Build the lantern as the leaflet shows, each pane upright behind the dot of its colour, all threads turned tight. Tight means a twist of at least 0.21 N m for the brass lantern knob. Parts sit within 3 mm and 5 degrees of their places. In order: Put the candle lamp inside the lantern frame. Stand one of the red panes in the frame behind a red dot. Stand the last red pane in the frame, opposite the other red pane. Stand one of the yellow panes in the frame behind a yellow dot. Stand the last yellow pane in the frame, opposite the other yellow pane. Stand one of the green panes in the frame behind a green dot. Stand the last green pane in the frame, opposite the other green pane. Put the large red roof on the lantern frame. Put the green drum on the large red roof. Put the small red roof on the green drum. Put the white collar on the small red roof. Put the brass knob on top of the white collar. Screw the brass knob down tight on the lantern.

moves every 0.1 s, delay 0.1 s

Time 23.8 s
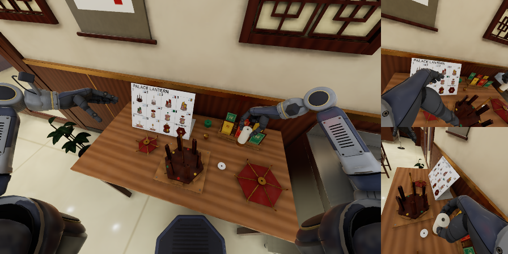C551 R554606336472593477437500577027t515524624i524566625m506567625r490543556l478542551e618590265 L421588347578562488485500401096t515512623i521394624m504394625r487393622l472396602e381591257

R455476497500493501500e493486532
R454476497500493501500e491485533
R454477497500492500500e488483535
R454478497500492500500t503517496e484482537
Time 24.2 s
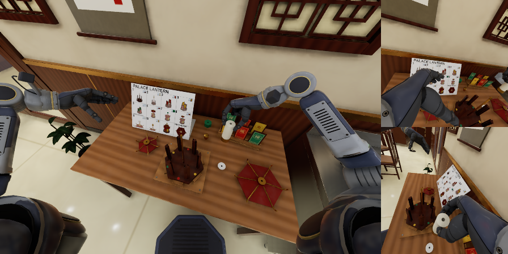C551 R534596335475593473428500569027t515524624i524566625m506567625r490543556l478542551e614583280 L421588347578562488485500401096t515512623i521394624m504394625r487393622l472396602e381591257

R453479497500493501500e481483536
R453480497500493501500e478482535
R453481496501493500500e474482534
R452483496501493500500e470483533
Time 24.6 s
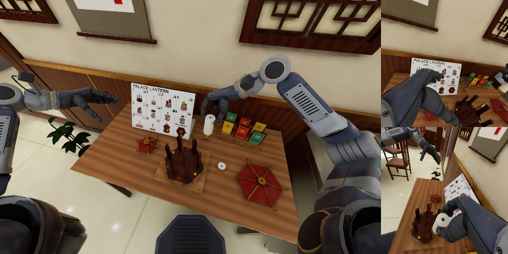C551 R514587334478593471421500561028t516524624i524566625m506566625r490543556l478542551e605575295 L421588347578562488485500401096t515512623i521394624m504394625r487393622l472396602e381591257

R453487496500494501500e469487529
R457491497500495501500e469489525
R466498497500496501500e477492517
R480505498e485501509
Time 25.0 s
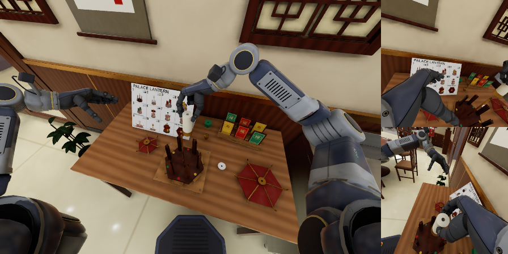C551 R495584333480593469416500554028t516524624i524566625m506566625r490543556l478542551e593569306 L421588347578562488485500401096t515512623i521394624m504394625r487393622l472396602e382591257

R491507498e492503504
R497505498e497504501
R500501498501500500500
R501499499
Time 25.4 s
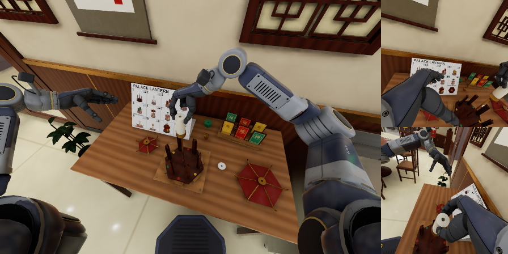C551 R492586333480593469416500554028t516524624i524566625m506566625r490543556l478542551e590571307 L421588347578562488485500401096t515512623i521394624m504394625r487393622l472396602e381591257

hold
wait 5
R502499498
hold
R502499499
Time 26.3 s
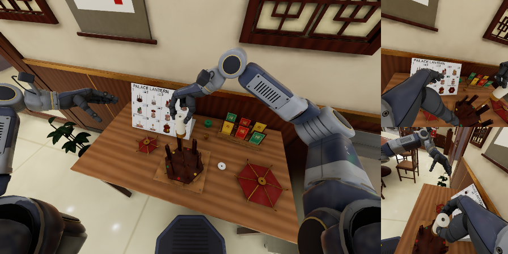C551 R492586333480593469416500554028t516524624i524566625m506566625r490543556l478542551e591571307 L421588347578562488485500401096t515512623i521394624m504394625r487393622l472396602e382591257

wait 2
R501500499
R500502499501500499500
R499503499502500498500
R499503499502500498500
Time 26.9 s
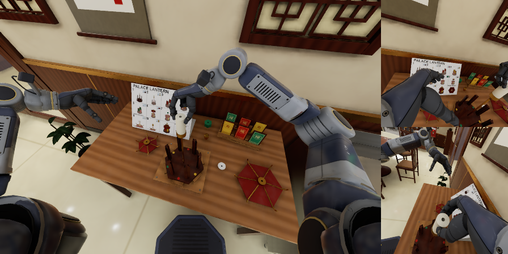C551 R492587333481593470416500554028t516524624i524566625m506566625r490543556l478542551e590570307 L421588347578562488485500401096t515512623i521394624m504394625r487393622l472396602e382591257

R500504499
R501505499
R501505499
R501505499
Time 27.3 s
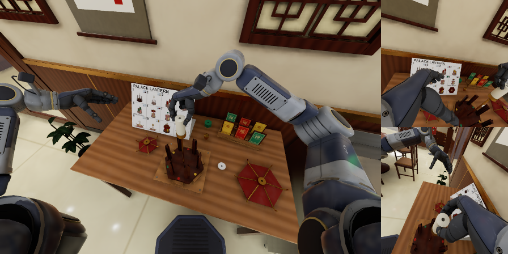C551 R492589333482594471416501554028t516524624i524566625m506566625r490543556l478542551e590571307 L421588347578562488485500401096t515512623i521394624m504394625r487393622l472396602e382591257

R501505499
R501504499
R501504499
R501504498
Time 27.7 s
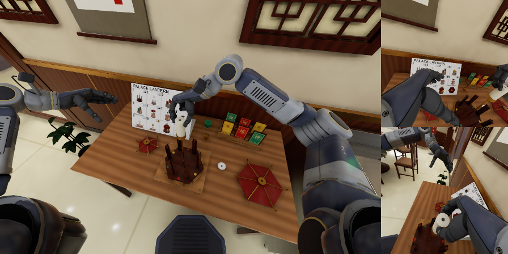C551 R491591333482594471416501554028t516524624i524566625m506566625r490543556l478542551e590573307 L421588347578562488485500401096t515512623i521394624m504394625r487393622l472396602e382591257

hold
hold
hold
R501510499
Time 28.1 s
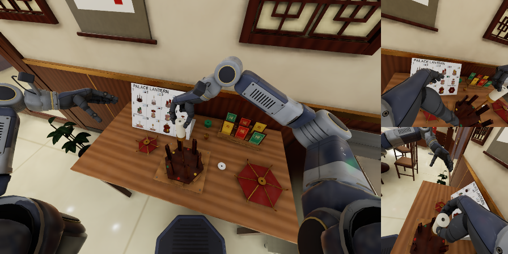C551 R491592333482594471416501554028t516524624i524566625m506566625r490543556l478542551e590573307 L421588347578562488485500401096t515512623i521394624m504394625r487393622l472396602e382591257

R501522499e503510496
R502531499500501500500
R502536499
R501539499500500500500
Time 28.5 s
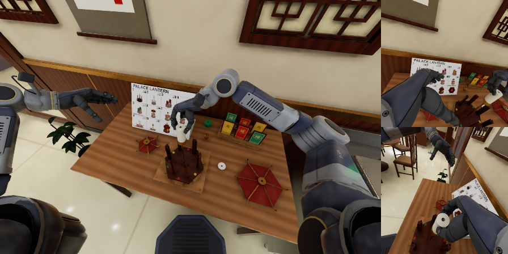C551 R492605333482594471416501554027t516524624i524566625m506566625r490543556l478542551e592580304 L421588347578562488485500401096t515512623i521394624m504394625r487393622l472396602e382591257

R501539499e500520492
R501539499t501517496i499491498e500518492
R501539499e500519491
R501539499
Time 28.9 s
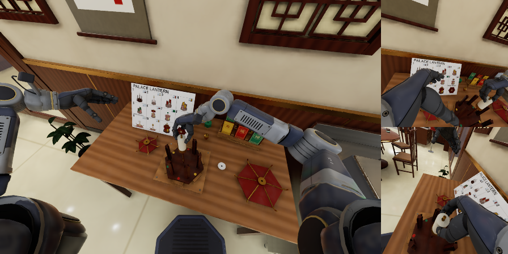C551 R491623333482594471416501554027t516524624i524566626m506566625r490543556l478542551e592589300 L421588347578562488485500401096t515512623i521394624m504394625r487393622l472396602e382591257

R501539499
R501540499
R501539499500500499500e496516492
R501538499e496514493
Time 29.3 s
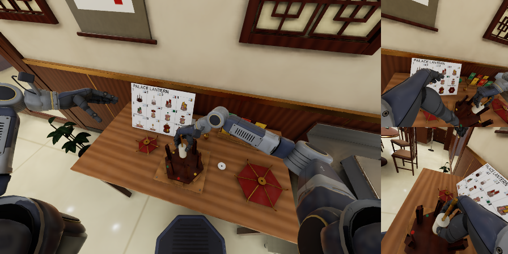C551 R491641333483594470416502554027t515524624i525566626m506566625r490543556l478542551e590598296 L421588347578562488485500401096t515512623i521394624m504394625r487393622l472396602e382591257

R501536499e495515492
R501530499e496513493
R501521499e497508495
R501511498
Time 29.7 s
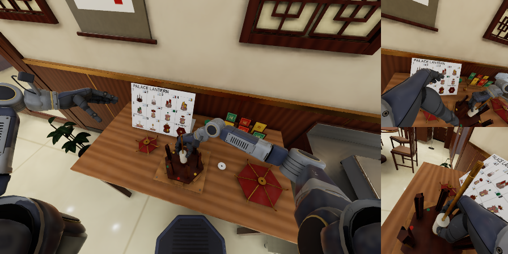C551 R491654333483594470416502554027t515524624i525566626m506566625r490543556l478542551e588603293 L421587347578562488485500401096t515512623i521394624m504394625r487393622l472396602e382591257

R501502499
hold
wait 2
Rt503517495
hold
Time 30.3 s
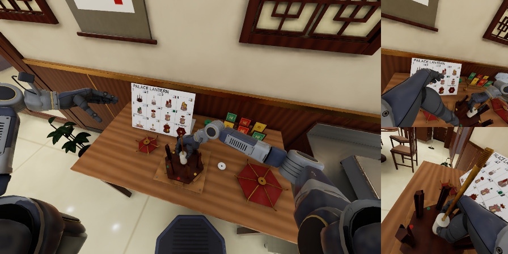C551 R492655333483594471416502554027t515524624i525566626m506566625r490543556l478542551e588603293 L421588347578562488485500401096t515512623i521394624m504394625r487393622l472396602e382591257

hold
R500499499
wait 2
Rt502513497i498493498m500496499
Rt501504499i499498499m500498499
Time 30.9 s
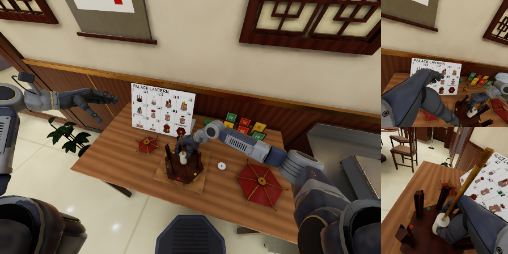C551 R491655333483594471416502554028t516524624i524566626m506566625r490543556l478542551e588603293 L421588347578562488485500401096t515512623i521394624m504394625r487393622l472396602e381591257

Rt500499500i500501500m500501500
Rt500498500i501502500m500502500
Rt500497500i500503500m500504500
Rt500497500i500504500m500504500
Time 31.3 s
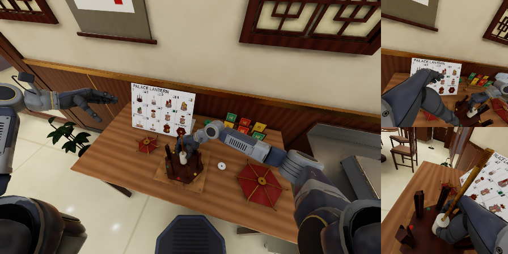C551 R491655333483594471416502554033t516520624i525568626m506569625r490543556l478542551e588603293 L421588347578562488485500401096t515512623i521394624m504394625r487393622l472396602e382591257

Rt500494500i500509500m500507500r500500503l500498504
Rt500496500i500507500m500506500r500499504l500499503
Rt500499500i499504500r500498507l501498506
Rr500499504l500500503
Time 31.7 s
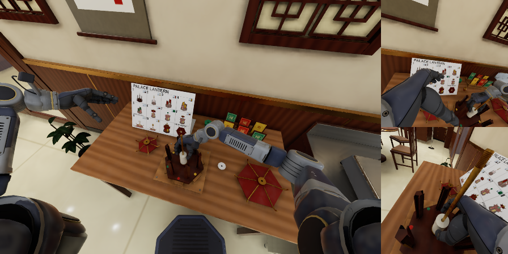C551 R491655333483594471416502554045t515516624i524576626m506576625r490541560l478540555e588603293 L421588347578562488485500401096t515512623i521394624m504394625r487393622l472396602e382591257

R501498499r500501503l500500503
R501488499r500500502l500500502
R501477499
R501470499r500500502
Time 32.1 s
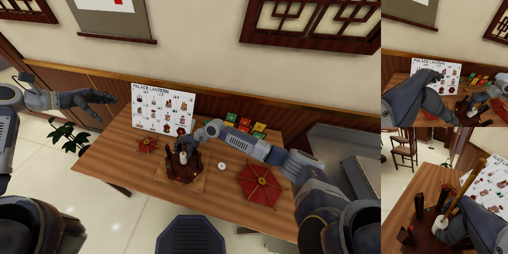C551 R491650333483594471416502554044t515517624i524577626m506576625r490541564l478540558e589601294 L421588347578562488485500401096t515512623i521394624m504394625r487393622l472396602e382591257

R501467499r500500502l501500501e505485509
R502466501r500499501e504483510
R504468504r500499501e503485508
R507471511l500499501e501486508
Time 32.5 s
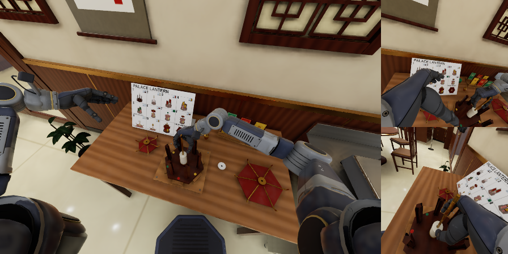C551 R492636334483594471416502554044t515517624i524577626m506576625r490540566l479540559e591595297 L421587347578562488485500401096t515512623i521394624m504394625r487393622l472396602e382591257

R512476517500501500500e502486507
R520478521500504500500e506488503
R527480523500508500500e511490498
R532485520500512500500e516493492
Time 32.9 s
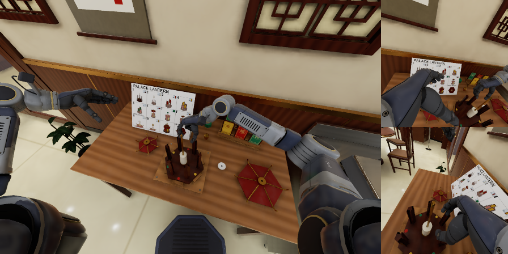C551 R500626343482594472420502559044t515517624i524577626m506576625r490540566l479539560e594590298 L421588347578562488485500401096t515512623i521394624m504394625r487393622l472396602e382591257

R534490516500516500500e520496487
R536493514501518500500e521497484
R537495513501518500500
R537496512500518500500
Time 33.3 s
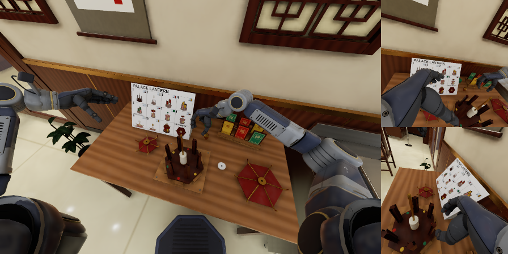C551 R515622351475594478437501578044t515517624i524577626m506576625r490540566l479539560e603588291 L421587347578562488485500401096t515512623i521394624m504394625r487393622l472396602e381591257

R537498511500518499500
R537499511501518499500e516498482
R537500510501518500500
R538501509500518500500
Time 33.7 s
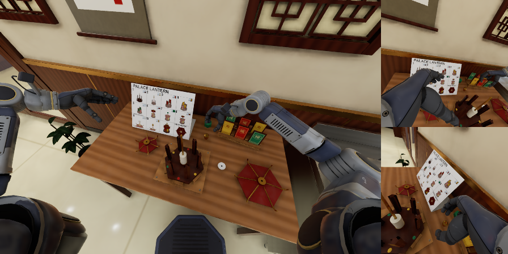C551 R531622356470595486461501592044t515517624i524577626m506576625r490540566l479539560e610589283 L421588347578562488485500401096t515512623i521394624m504394625r487393622l472396602e381591257

R537501509500518499500
R537502509500519499500e509501485
R537503509501519499500e509500485
R537505509501518499500e507502486
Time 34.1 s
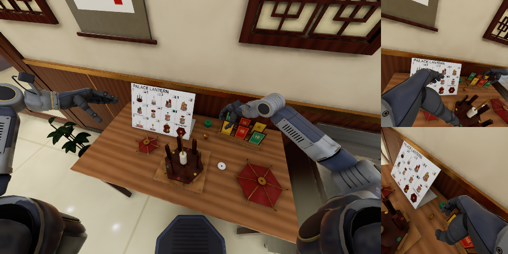C551 R547623361469595496489501599044t515517624i524577626m506576625r490540566l479539560e614589275 L421588347578562488485500401096t515512623i521394624m504394625r487393622l472396602e381591257

R537506508500518500500e505503487
R537507508500518500500
R536508508501518499500
R536510507501518499500
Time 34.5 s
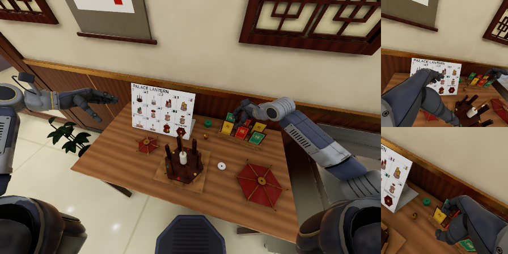C551 R563627365469595505516500599044t515517624i524577626m506576625r490540566l479539560e615592270 L421588347578562488485500401096t515512623i521394624m504394625r487393622l472396602e381591257

R535513507500518499500e500507493
R533517506500517499500e499507494
R528520505501515500500e497509495
R519520503501510500500
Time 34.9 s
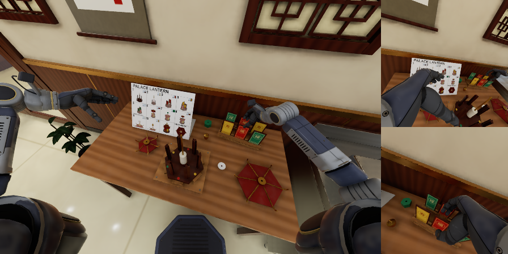C551 R577634369471595513541500591044t515517624i524577626m506576625r490540566l479539560e615595266 L421587347578562488485500401096t515512623i521394624m504394625r487393622l472396602e381591257

R510517501500506500500
R504510500
R502504500
R501501499500500499500
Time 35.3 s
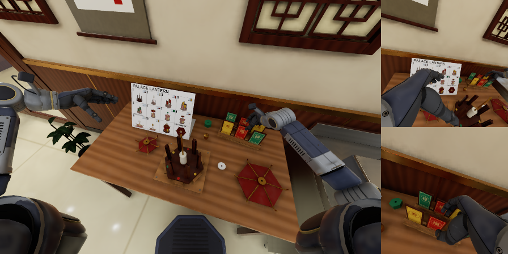C551 R580639369472595514545500589044t515517624i524577626m506576625r490540566l479539560e614598265 L421587347578562488485500401096t515512623i521394624m504394625r487393622l472396602e381591257

hold
hold
hold
hold
R499505506500499500500t500508500i500491499m500492500
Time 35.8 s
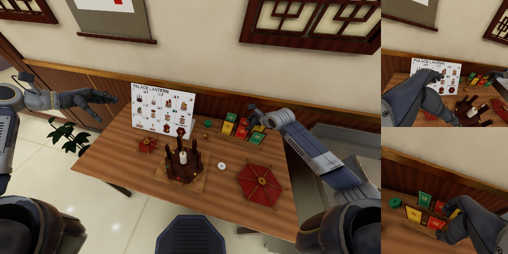C551 R580639369473595514545500589044t515517624i524577626m506576625r490540566l479539560e614598266 L421587347578562488485500401096t515512623i521394624m504394625r487393622l472396602e381591257

R498512512500497500500t500512500i500487499m500488500
R498516511t499511500i500489500m500489500
R499517507500498501500t500503500i500496500m500495500
R499516503t500502500i500498500m500498500
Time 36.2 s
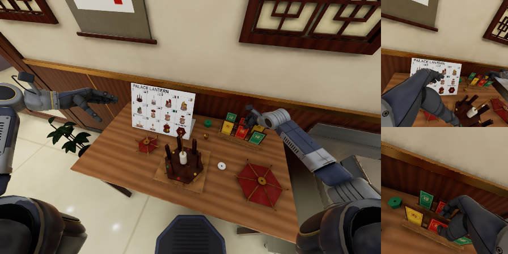C551 R579645374472595513542500591021t515528624i524564625m506564625r490540566l479539560e611599269 L421587347578562488485500401096t515512623i521394624m504394625r487393622l472396602e381591257

R500513500
R500508498t500506498i500496499m500496498r500500498l500501498
Rt500501500i500499500m500499500r499500500l501500500
Rt500506499i500498499m500497499r500500499l500500499
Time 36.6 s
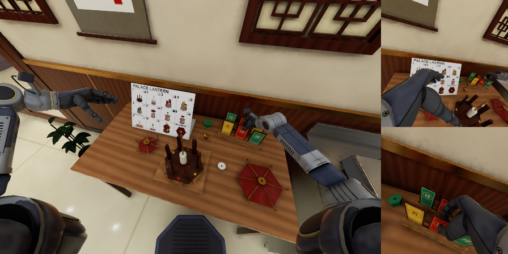C551 R579649374471595513542500591015t515531623i524561625m506562624r490540565l479539559e610601269 L421587347578562488485500401096t515512623i521394624m504394625r487393622l472396602e381591257

Rt500499501i500502501m500502501r500500501l500500501
Rt500502500i500499500m500499500
Rt500497501i500502501m500502501
Rt500502500i500497500m500497500
Rt500503500i500496500m500496500
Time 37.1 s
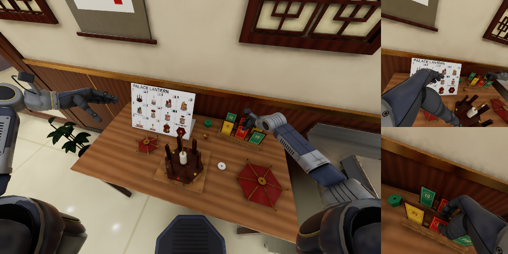C551 R579649374471595513542500591015t515532624i524562625m506562625r490540566l478539560e610601269 L421587347578562488485500401096t515512623i521394624m504394625r487393622l472396602e381591257

Rt500504500i500495500m500495500
Rt500503500i500495500m500496500
Rt500503500i500495500m500495500
Rt500503500i500495500m500495500
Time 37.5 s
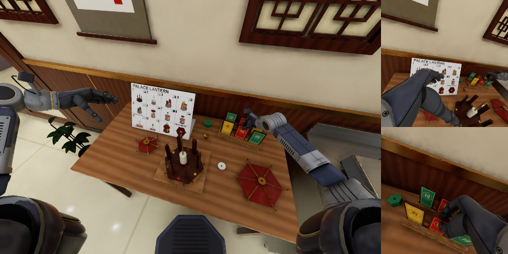C551 R579649374471595513542500591004t515536624i524555625m506556625r490540566l478539560e610601269 L421587347578562488485500401096t515512623i521394624m504394625r487393622l472396602e381591257

Rt500503500i500495500m500495500
Rt500502499i499499499m500499499
Rt500508497i499498498m500498498r500500498l501500498
Rt501513495i499496497m499496497r500500497
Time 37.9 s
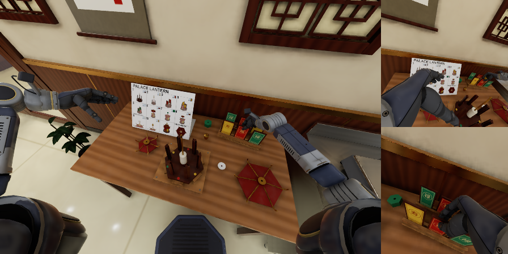C551 R579649374472595513542500591002t515537624i523554625m506554625r490540566l479539559e610601269 L421587347578562488485500401096t515512623i521394624m504394625r487393622l472396602e381591257

R500498499i499495498r500500497l501500497e501496502
R500490499i499494498r500500497e503493503
R501481499r500500497l501500497e505491503
R500476499t501510497r500500497e505491504
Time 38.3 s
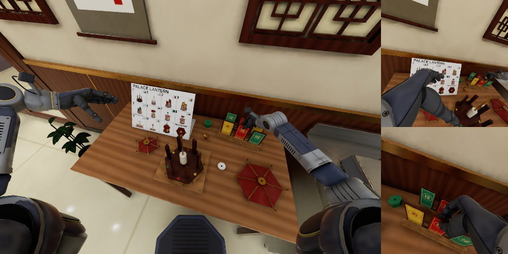C551 R579646374472595513542500591001t515538623i524554625m506554625r490540562l479539556e611599269 L421588347578562488485500401096t515512623i521394624m504394625r487393622l472396602e381591257

R499474497r500500497l500500498e505490503
R494471491r500501497l500500498e506491499
R487468483501499501500e507492495
R479468475501498502500m500495497r500501498l500501498e507495492
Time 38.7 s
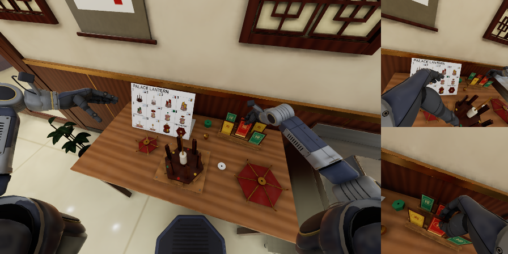C551 R576633370471595513542500591001t515538624i524553625m506554625r490541558l479539553e614595268 L421588347578562488485500401096t515512623i521394624m504394625r487393622l472396602e381591257

R475469471501498502500e506496491
R471471469501497502500e504498493
R468473469501497503500m500495498r499501499l500501499e502498496
R465475471501497503500e501498501
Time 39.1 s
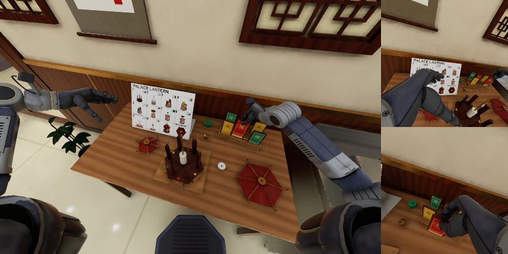C551 R563620358467593514538499592001t515538624i524553625m506554625r490541557l479541552e616594265 L421587347578562488485500401096t515512623i521394624m504394625r487393622l472396602e381591257

R464477474501498503500e499497508
R461478477501497503500r500502499e496497515
R458478480501497503500e493496522
R456480484501497503500e489494530
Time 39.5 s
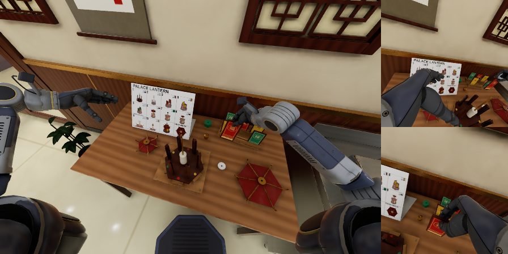C551 R546610348463592515535499594001t515538624i524553625m506554625r490543556l478541551e615593270 L421587347578562488485500401096t515512623i521394624m504394625r487393622l472396602e381591257

R454482488501497502500e485493536
R453484493501498502500e479491541
R452486498502498503500e474492541
R451489502502497503500e470494539
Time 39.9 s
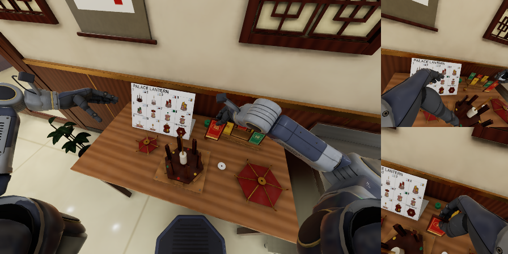C551 R525603345460590516532498595001t515538624i524553625m506554625r490543556l478541551e606589287 L421588347578562488485500401096t515512623i521394624m504394625r487393622l472396602e381591257

R451493504501497503500e467494536
R455499506501498503500e468496529
R462506507501498502500e472500521
R476510505e482504511
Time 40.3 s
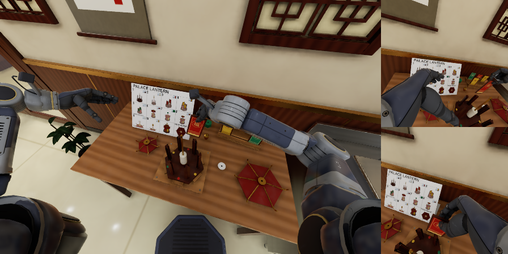C551 R505603348456589515528498596001t515538624i524553625m506554625r490543556l478541551e593587300 L421588347578562488485500401096t515512623i521394624m504394625r487393622l472396602e382591257

R489512502e491506503
R497509499501500501500
R499504499
hold
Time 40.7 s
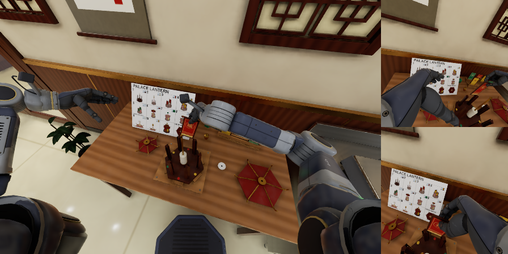C551 R502607349455588516528497596001t515538624i524553625m506554625r490543556l478541551e590590301 L421588347578562488485500401096t515512623i521394624m504394625r487393622l472396602e381591257

hold
Rt502511496l500501500
hold
hold
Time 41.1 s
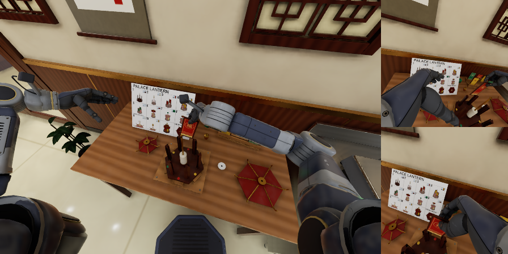C551 R502607349455588516528497596001t515538624i524553625m506554625r490543556l478542551e590590301 L421588347578562488485500401096t515512623i521394624m504394625r487393622l472396602e382591257

hold
hold
R502499498
hold
hold
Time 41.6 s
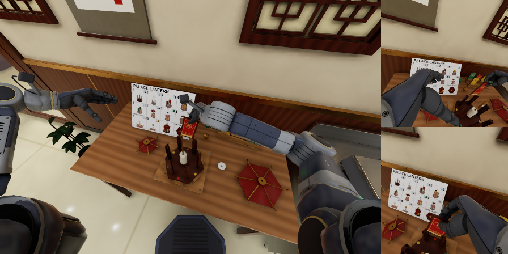C551 R502607349455588516528497596000t516538624i524553625m506554625r490543556l478542551e590590301 L421588347578562488485500401096t515512623i521394624m504394625r487393622l472396602e382591257

hold
R501501500500501500500
R500503500500502499500
R500504500501503498500
R500504500
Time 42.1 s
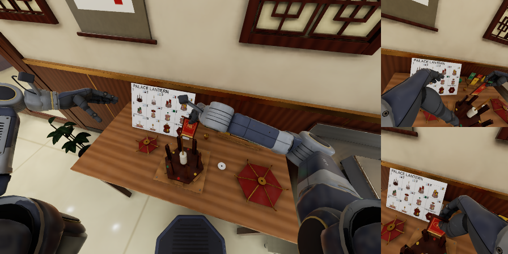C551 R502608349457589517530496595000t516538624i524553625m506554625r490543556l478542551e589590302 L421588347578562488485500401096t515512623i521394624m504394625r487393622l472396602e382591257

R501505499
R501505499
R502504499
R503502499
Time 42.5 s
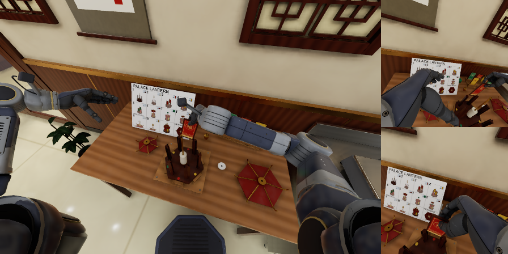C551 R502611349458589518531496595000t516538624i524553625m506554625r490543556l478542551e589591301 L421588347578562488485500401096t515512623i521394624m504394625r487393622l472396602e382591257

R503500498499500499500
R502500498
R501500499500500498500
R499502499500500497500
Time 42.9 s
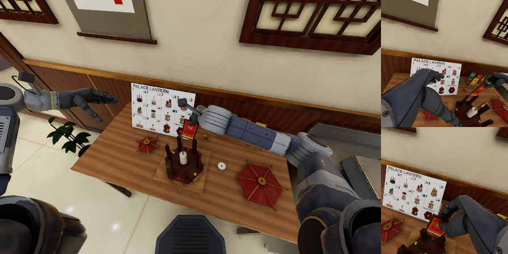C551 R502611349459590517531496595001t516538623i524553625m506554625r490543556l478542551e589591301 L421588347578562488485500401096t515512623i521394624m504394625r487393622l472396602e382591257

R497503500499500497500
R497503500499500497500
R497503500499500497500
R497503500499500497500
